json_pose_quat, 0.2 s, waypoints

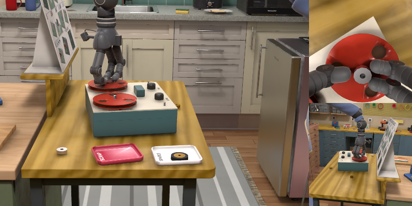R 793 -77 100, -1 0 -100, -21 -98 0, 27, tips 0 -26 158, 15 24 160, -15 24 160. Base. Camera 355 1443 512, 18 -94 -29, -98 -19 2
{"arm": {"position": [0.793, -0.077, 0.100], "rotation": [0.001, 0.994, -0.106, -0.003], "gripper": 0.027, "thumb": [0.000, -0.026, 0.158], "index": [0.015, 0.024, 0.160], "middle": [-0.015, 0.024, 0.160]}, "base": [0.000, 0.000, 0.000]}

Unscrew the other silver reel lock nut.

{"arm": {"position": [0.794, -0.078, 0.100], "rotation": [0.002, 0.945, -0.327, -0.001], "index": [0.015, 0.023, 0.160]}}
